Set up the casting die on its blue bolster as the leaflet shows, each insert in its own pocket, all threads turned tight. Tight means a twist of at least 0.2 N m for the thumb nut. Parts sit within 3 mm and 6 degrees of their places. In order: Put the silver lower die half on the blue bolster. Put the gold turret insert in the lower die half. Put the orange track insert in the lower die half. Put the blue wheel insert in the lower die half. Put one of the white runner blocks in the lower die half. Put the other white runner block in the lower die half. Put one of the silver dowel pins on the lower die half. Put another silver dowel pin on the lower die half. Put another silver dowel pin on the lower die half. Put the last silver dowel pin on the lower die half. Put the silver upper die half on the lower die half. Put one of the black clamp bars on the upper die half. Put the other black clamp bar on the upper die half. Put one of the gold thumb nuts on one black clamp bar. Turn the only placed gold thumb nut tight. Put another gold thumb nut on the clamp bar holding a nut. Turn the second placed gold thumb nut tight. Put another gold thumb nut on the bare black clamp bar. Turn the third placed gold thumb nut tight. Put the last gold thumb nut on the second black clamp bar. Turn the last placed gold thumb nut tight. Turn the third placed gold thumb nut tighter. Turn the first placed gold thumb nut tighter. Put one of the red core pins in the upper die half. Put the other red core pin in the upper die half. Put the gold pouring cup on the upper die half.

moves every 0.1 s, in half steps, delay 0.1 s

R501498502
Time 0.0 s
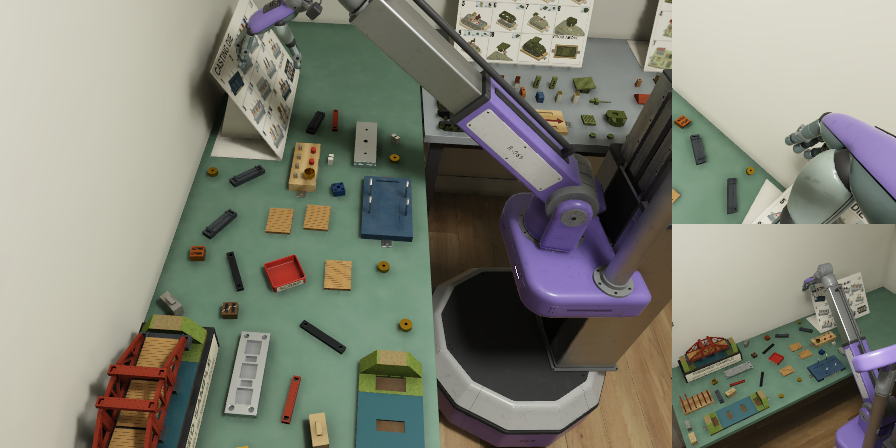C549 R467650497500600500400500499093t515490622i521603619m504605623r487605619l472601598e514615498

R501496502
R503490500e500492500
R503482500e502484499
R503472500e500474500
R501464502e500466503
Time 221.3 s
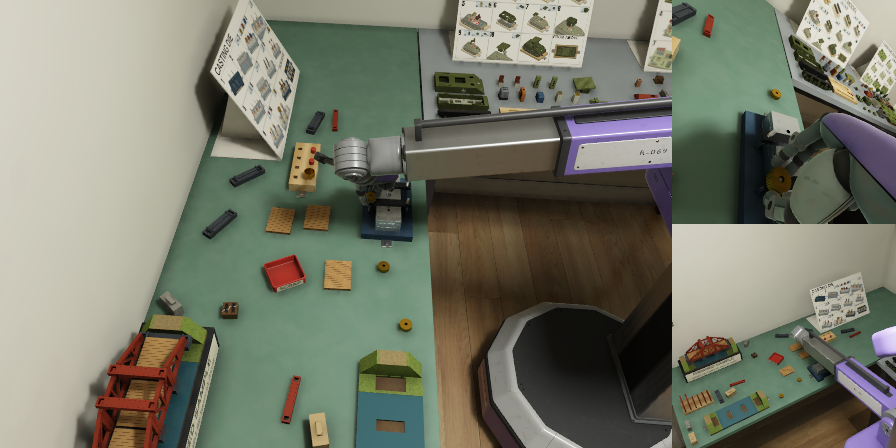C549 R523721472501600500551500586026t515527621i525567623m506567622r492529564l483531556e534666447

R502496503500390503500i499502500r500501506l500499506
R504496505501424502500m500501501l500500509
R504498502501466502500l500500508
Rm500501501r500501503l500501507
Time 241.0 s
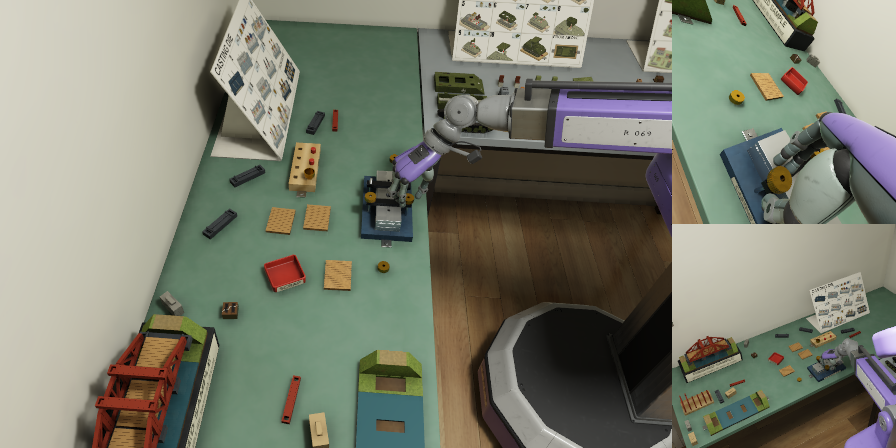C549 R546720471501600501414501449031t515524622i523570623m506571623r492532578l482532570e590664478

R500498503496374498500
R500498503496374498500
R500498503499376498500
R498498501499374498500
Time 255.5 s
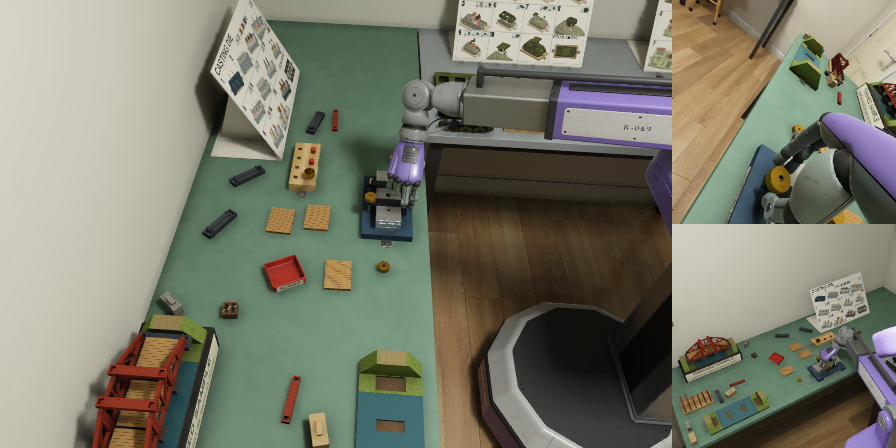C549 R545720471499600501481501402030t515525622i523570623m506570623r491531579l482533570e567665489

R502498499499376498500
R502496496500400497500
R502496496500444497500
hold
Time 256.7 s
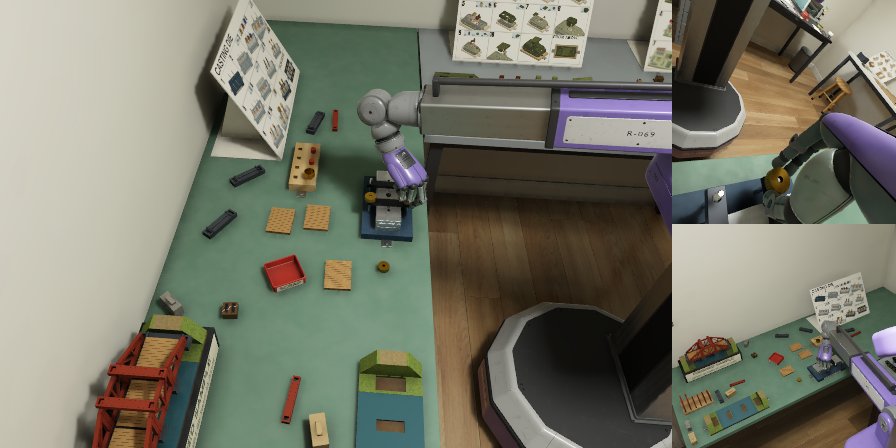C549 R545720470501600500569499427023t515528622i523565623m506567623r491531579l482533570e547666482

R503498500500518500500t501509497i500497499m500498499r500500498l500500499
R500498503501552502500t501514496i499495499m500496498r500499496l501499496
R501498504501592502500t501510497i499496499m500497499
R502498503500616500500t501510498i499495499m499496499r500499496l502499496
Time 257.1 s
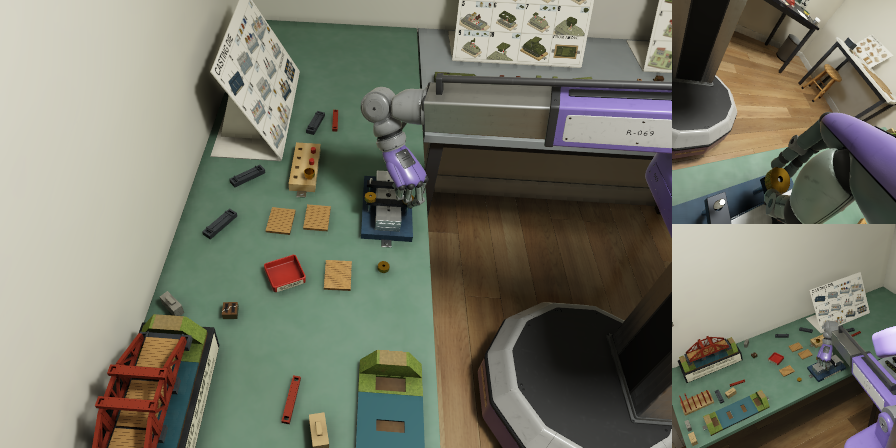C549 R545720471501600500560500420020t515529622i524564623m506565622r491531578l482532570e550666484

R503498500500624500500t501510497i499492498m499494498r500499496l501499496
R503498500500626500500t502512496i499491498m499493497r500499496
R503498500501624502500t502515495m500493497r500499496l501499496
R503498500501622502500t503517494i498490498m500492497r500499496l501500496
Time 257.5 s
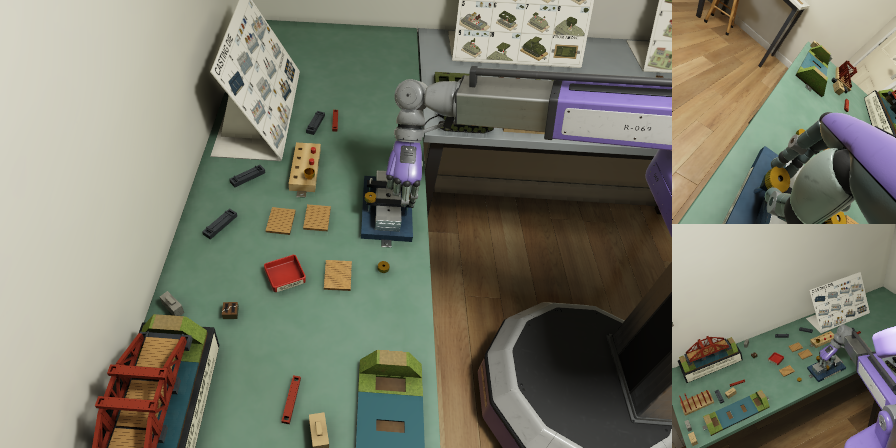C549 R545720471502600500478501403018t515531622i524563623m506564622r492530573l483531564e570665489

R503498500502622503500t503519493i498489497m500492497r500499496l501500496
R503498500502624503500r500499496
R503498500502622503500r500499496l500500498
R502498499502614503500r500500496l500500498
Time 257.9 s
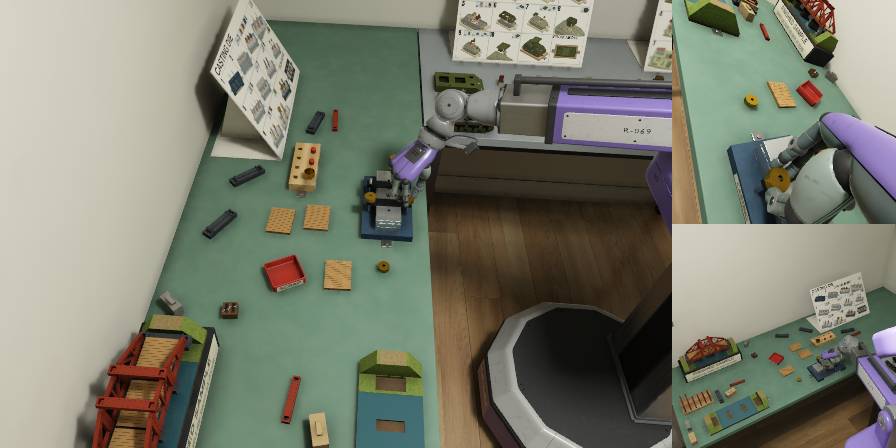C549 R545720471502600500413502451017t514531621i524563623m506564622r492529569l484531559e589664479

R502498499504606502500
R502498499503600500500
R500498497503598500500t504518493r500500497
R499498498503600500500
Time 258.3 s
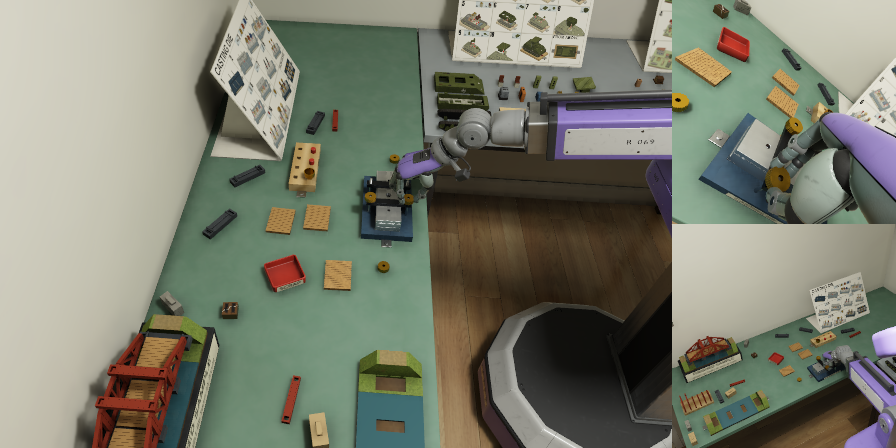C549 R546720471502600499403502522017t514532621i524563623m506564622r492528566l483531557e596664463

R500498500504608499500
R500498500504616499500
R498498501504622499500
R498498501504624499500
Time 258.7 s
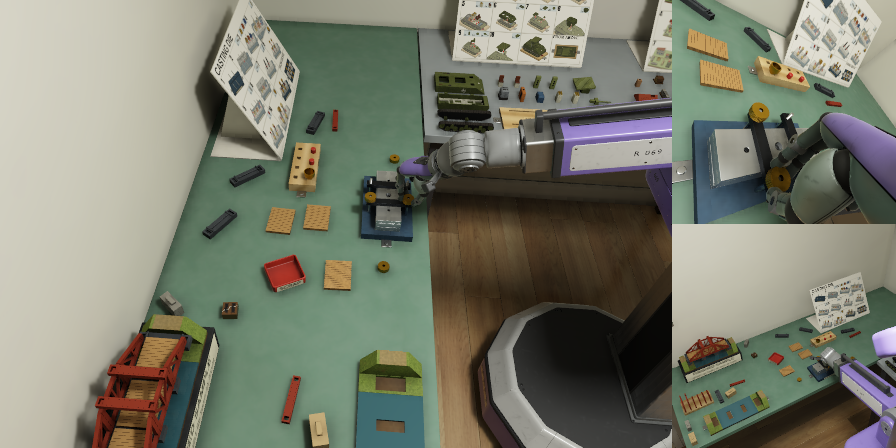C549 R545720470501600498442502581017t514532621i524563623m506564622r492528565l483531556e589664449

R498498501503626498500
R498498501503624498500
R498498501502624496500
R498498501502622496500t506518493i497489497m500491496r500501498
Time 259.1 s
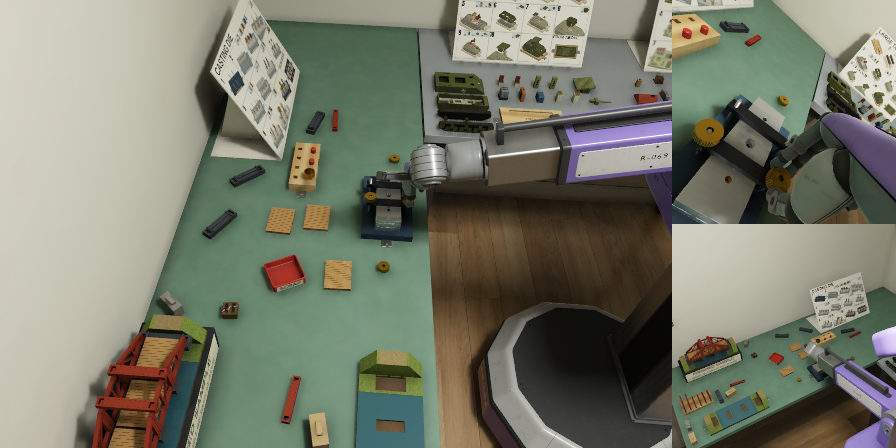C549 R545720470499600499521501598017t514532621i524563623m506564622r492528565l483531556e568665442

R500498503500624497500
R502498503500616497500
R502498503500576497500
R502498503498534497500
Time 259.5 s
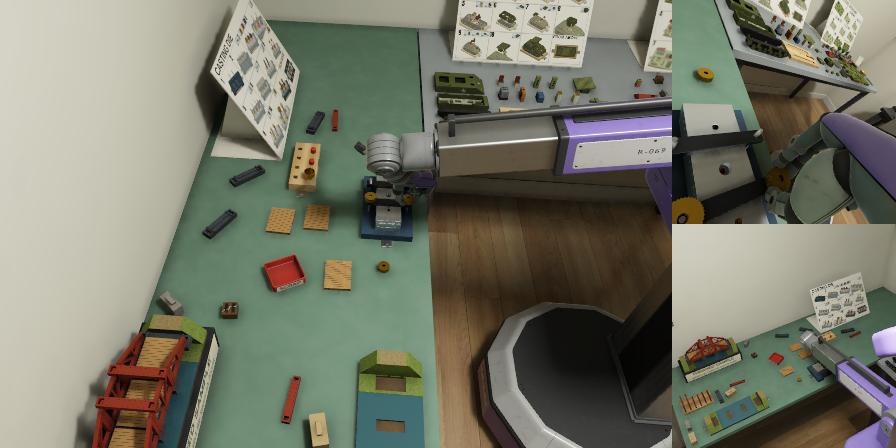C549 R545720470499600501586500551017t515531621i523563623m506564622r492529564l483531556e548666451

R502496503499508498500
hold
hold
R502498503499496498500t502509497i499494498m500496498r500500499
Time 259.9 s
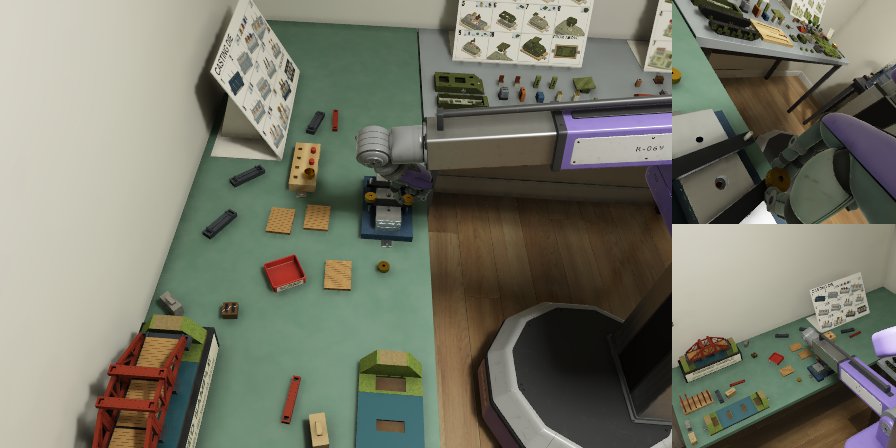C549 R545720470500600500593500538017t515531621i523563623m506564622r492529564l483531556e545666454

R502498503499492498500t500499500i501500500m500499500r500499500l501500500
R502498503500488500500i500501500m500501500r499500500l500500499
R501498502500482500500i500501500m500501500r500500499l499500500
R500498500500446500500t501500500i499501500m500501500r500501500l500500501
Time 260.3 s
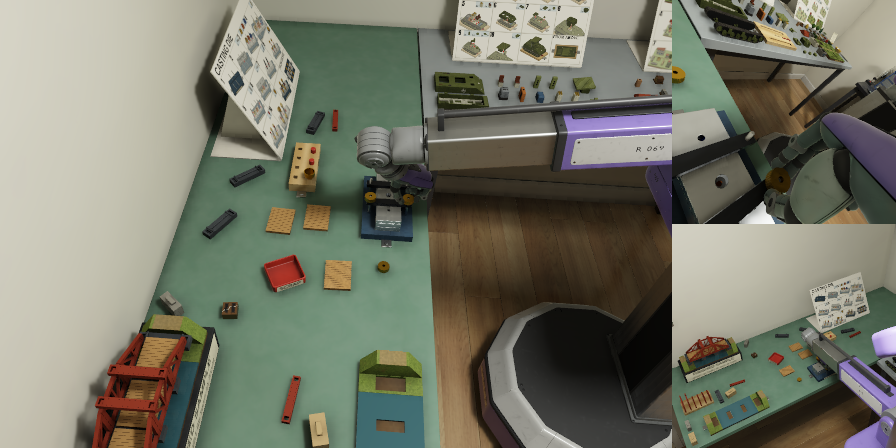C549 R545720471501600500591499541020t515529622i524564623m506564622r492528565l483531556e546666453

R499498498500408500500i500502500m500501500l500500501
R500498497500382500500t500497500i500504500m500504500
R503498498500374500500t500497500m500505500
R504498499500372500500r500500499
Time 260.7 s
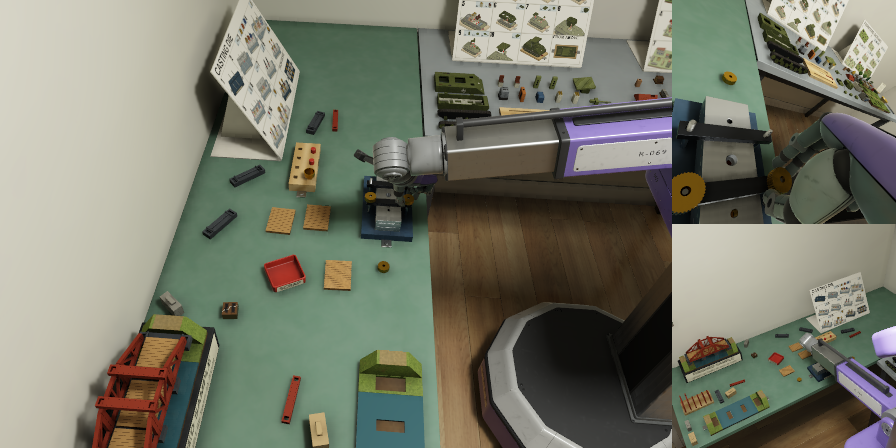C549 R545720471501600500567500574022t516529622i523566623m506566622r492529565l483531556e556665445

R504498499500374503500t500498500i500502500m500501500r500500503l501500504
R503498500500374503500l500501509
R504496502500374503500t499499500r499501510l500500507
R506498501500376503500i500501500m501500501l499501509
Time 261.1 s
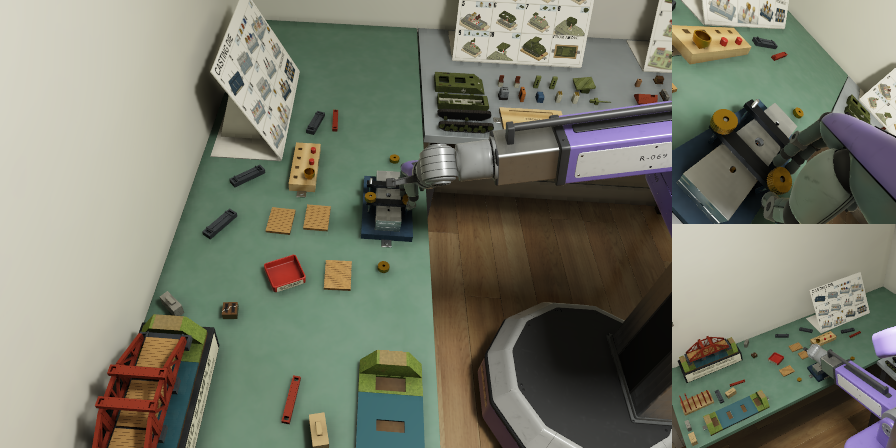C549 R545721470501600499478501598029t516525622i523569623m506570622r492529567l483531559e578665444

R506498501500376503500r499501506l500501505
R504496502500384503500r500501503l500502504
R501496504498394504500r500501502l500501502
R501496504497398502500r500501502l500501502
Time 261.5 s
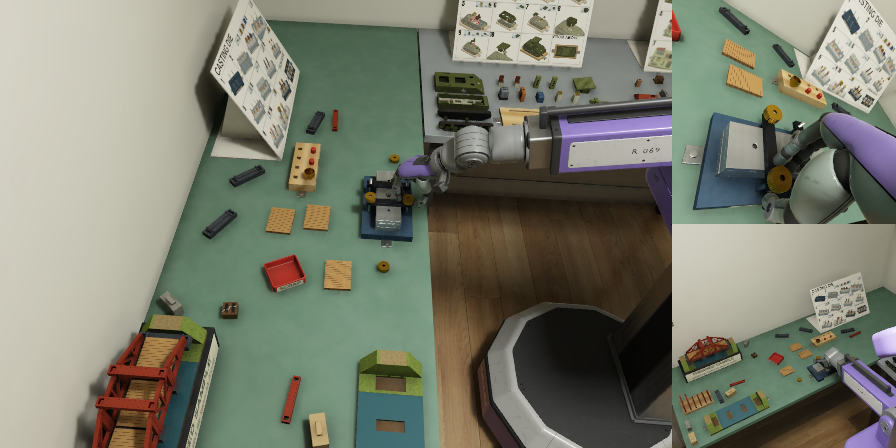C549 R546721470502600500414502550030t515525622i523570623m507570623r491530576l482532567e594664455

R501498504497398502500l500500502
R500498503497396502500
R500498503497388502500
R498496501497380502500l500500501
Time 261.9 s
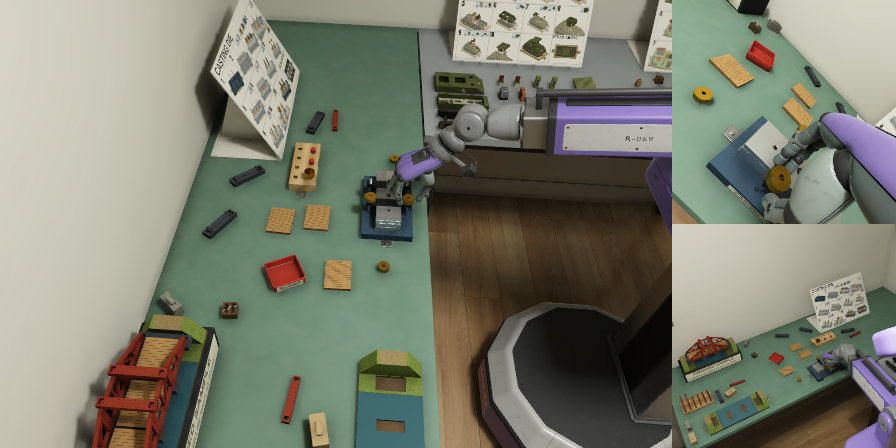C549 R546721471502600501401502484030t515525622i523570623m507570623r491531578l482532569e595664471

R498496501497376502500
R498498501497374500500
R500498503496374498500
R500498503496374498500
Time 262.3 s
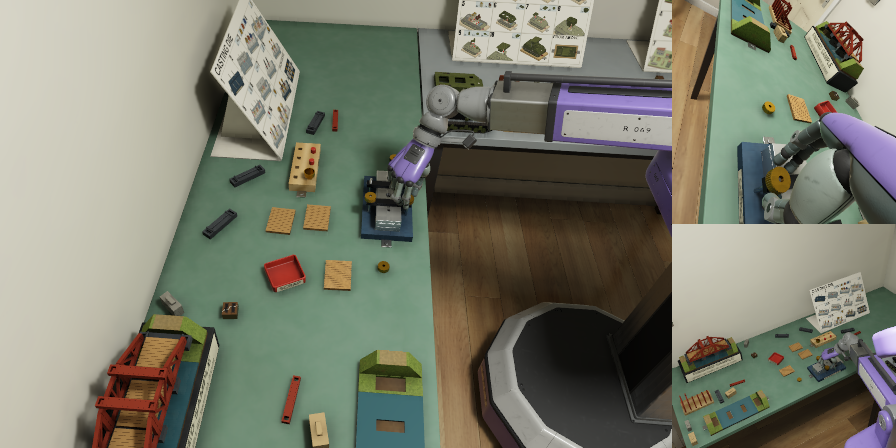C549 R545720471500600502444501417030t515525622i523570623m507570623r491531578l482532570e581665486

R498498501496374498500
R499498498499374498500
R500498497499374498500
R502498496499386496500
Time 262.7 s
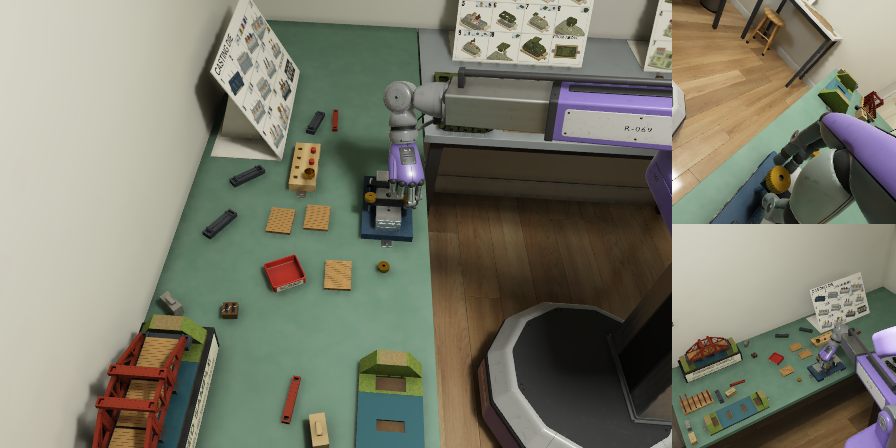C549 R545720471499600501525501403030t515525622i523570623m507570623r491531578l482532570e558665488

R500496497499426496500
R502496499
hold
hold
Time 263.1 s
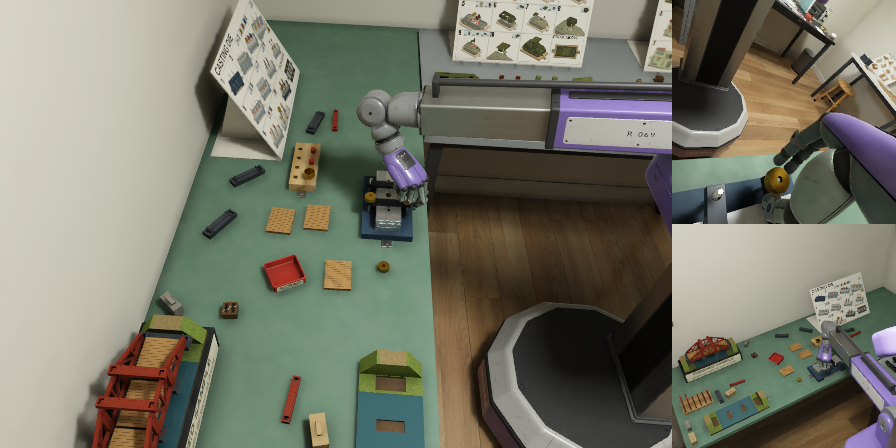C549 R545720470500600500571500429030t515525622i523570623m507570623r491531578l482532570e547666481

Ri500502500m500499500
R501498502500504500500t500504500i500498500m500496500
R501498502500506500500t500505500i500494500m500495500
R501498502501510502500i500491500m500495500
R503498500501510502500t500504500i500496500m500495500
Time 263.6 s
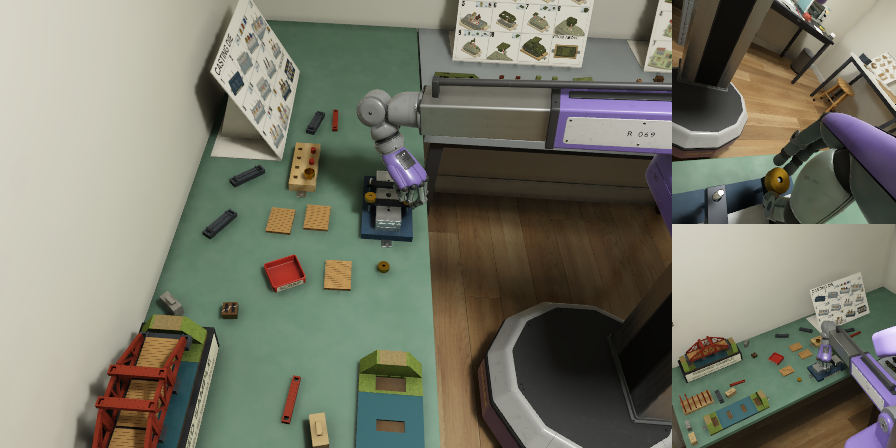C549 R545720470501600500570499428027t515527622i523570623m507568623r491531578l482532570e547666481

R503498500498510501500t500499500i500497500
R501498502498518501500t501507498m500497499r500500498
R500500503500552500500t502515495i499494499m499494497r500499496l501499497
R500500503500592500500t502516495i499494498l502499496
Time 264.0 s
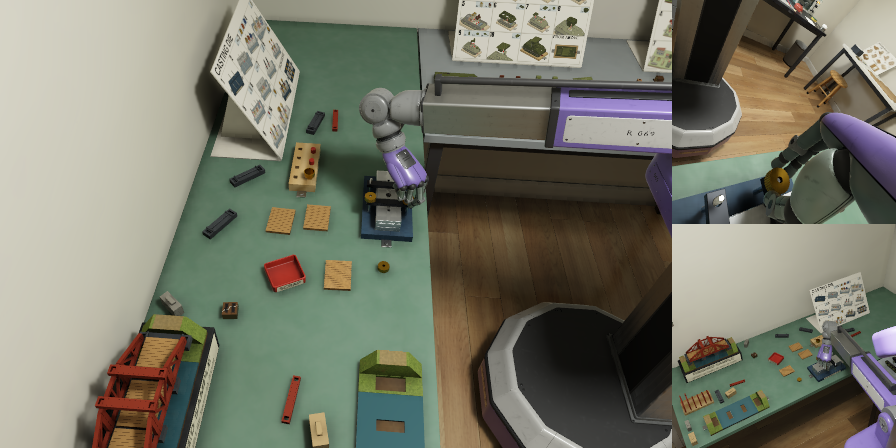C549 R545720470500600500563500422020t514528622i524564623m507564623r491531578l482532570e548666483

R502498503500616500500i499493498m499493497r500499496
R504498502500624500500t503515495i499491498m500492497r500499496l502500496
R503498500501626502500t503517494i498490497m500491496r500499496l501499496
R503498500500624503500t503518493i498490497m500490496r500499496l501499496
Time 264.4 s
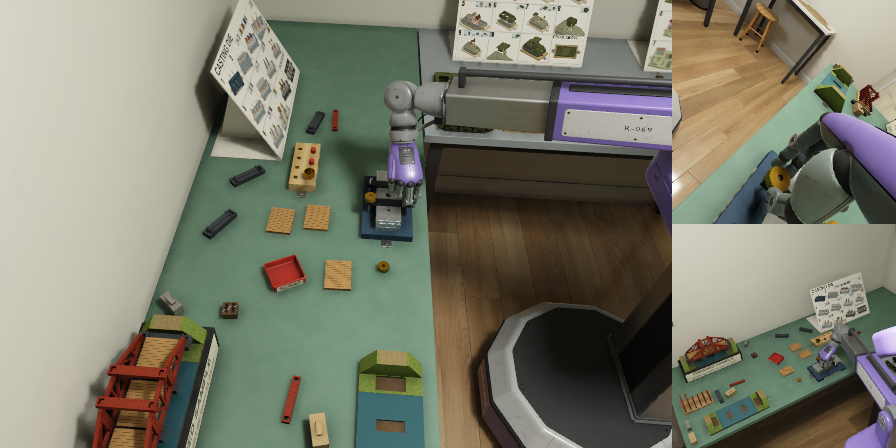C549 R545720471501600501499501400017t514531621i524564623m506563623r492530574l483531565e564665489

R503498500500624503500r500499496l501499496
R503498500500624503500m499491496r500499496
R504498499501624502500r500499496l501500498
R504498499502622503500r500499496l500501498
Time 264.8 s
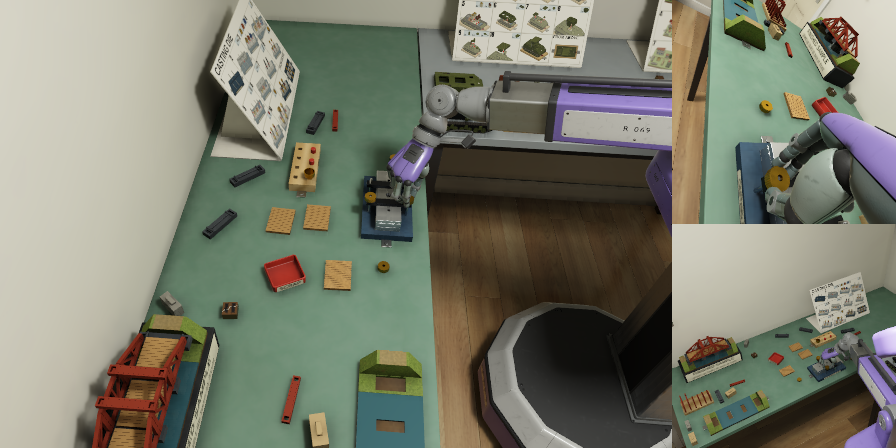C549 R545721471502600500425501434017t515531621i523564622m506562622r492529570l484530560e585665483

R503498498502614503500
R502498499503606500500r500500496l500501499
R500498497503600500500
R500498497503598500500
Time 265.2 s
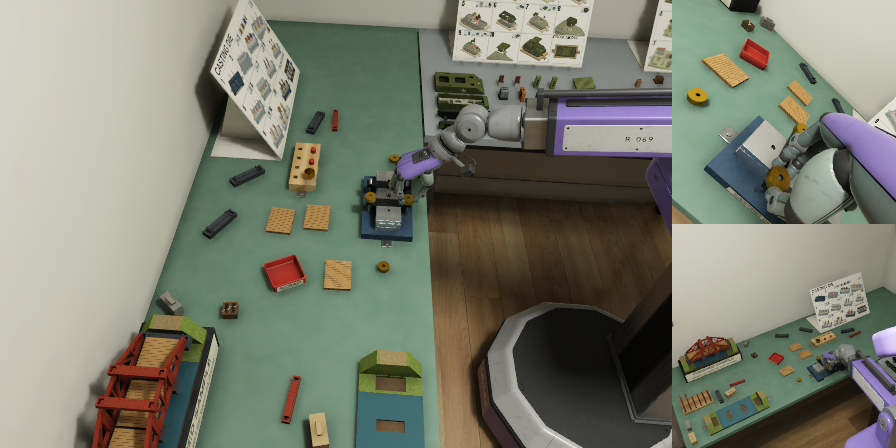C549 R546721471502600499400502506017t515532621i523565623m505563622r492528566l483531558e596664467

R500498497504600502500
R499498498504608502500
R499498498503618500500t502517494i499489498r500500497
R497498500503624500500
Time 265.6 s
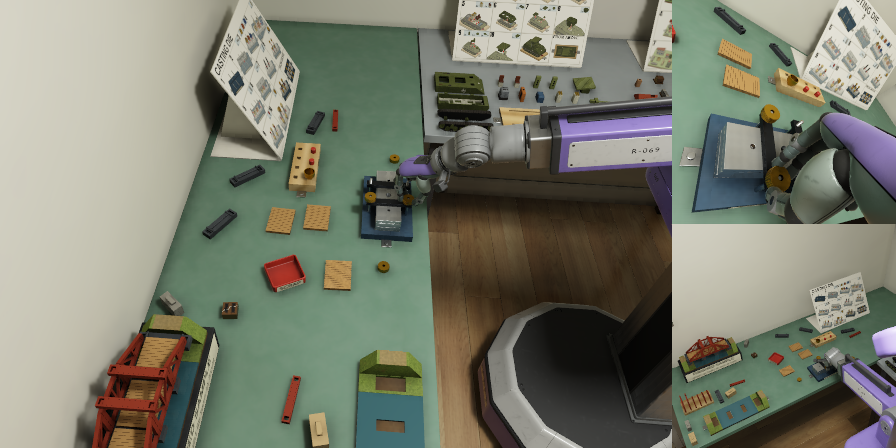C549 R546721471501600499426501567017t515532621i523565623m505563622r492528565l483531557e593664452

R497498500503624500500
R498498501503624498500
R498498501500624497500
R498498501500624497500
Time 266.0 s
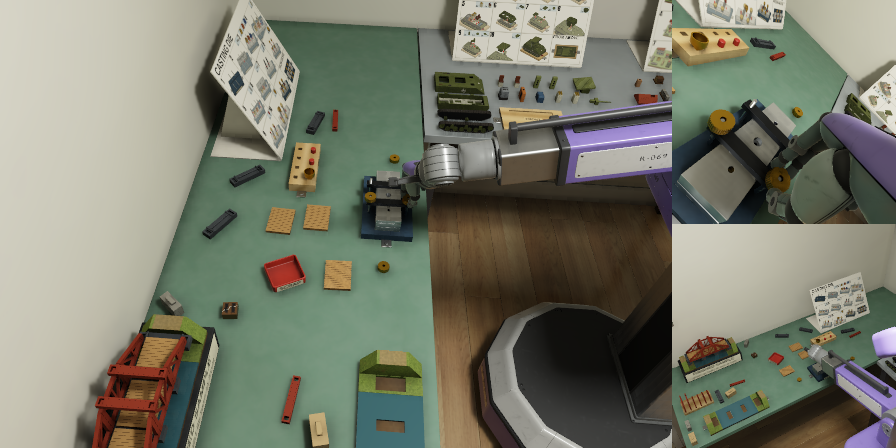C549 R545721470499600499500501600017t513531621i524564623m505563622r492528564l483531557e574665442

R498498501500624497500
R500498503500624497500
R502498503500616497500
R502498503500578497500
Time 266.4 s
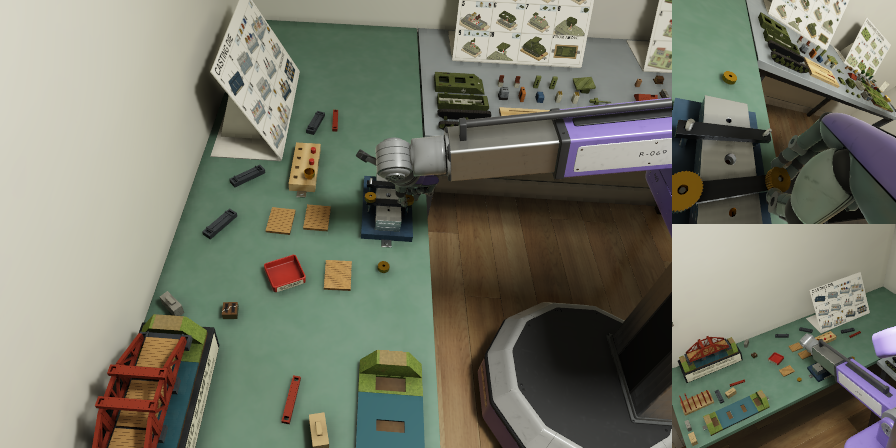C549 R545721470499600500574501567017t513531621i524564623m505563622r492528564l483531557e552666448

Rt504518493i498490497m501492497
R502498503499508498500
hold
hold
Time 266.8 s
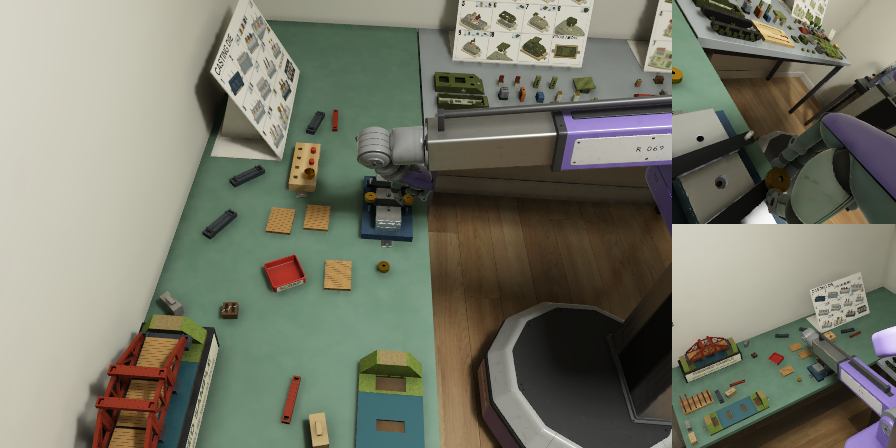C549 R545721470500600501592500538017t513531621i523563623m506563622r492528564l483531557e546666454

R502498503500496500500t502510497i499495499m500496499r500500499l501500500
R502498503500492500500t500501500i500500501m499500500r500500501l499500500
R502498503500490500500t500499500i500501500m500501500r499500500l500500501
R502498503500482500500i500501500r500500499l500500501
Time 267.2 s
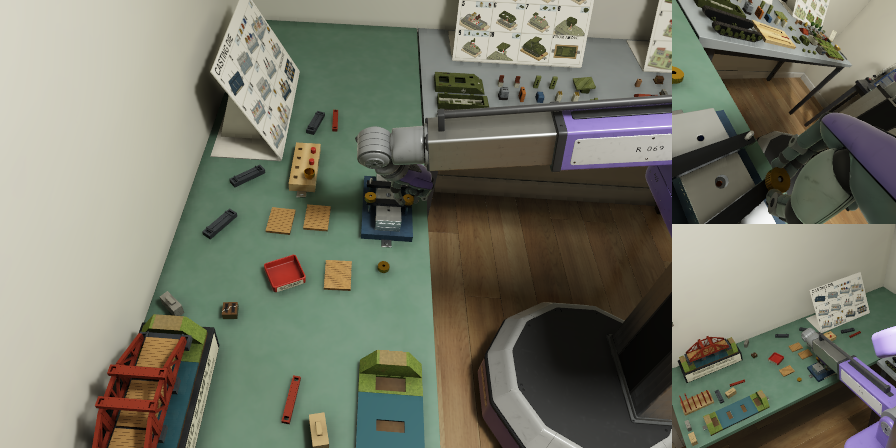C549 R545721471500600500592500539018t513530621i523563623m507563623r493528564l483531557e546666454

R500498500500446500500t500500499i500501500m500501500r500500499l501500500
R499500498500404500500t501500500i500502500m500501500
R500498497500380500500t500496500i500506500m500505500
R502498499500372500500t500496500m500504499
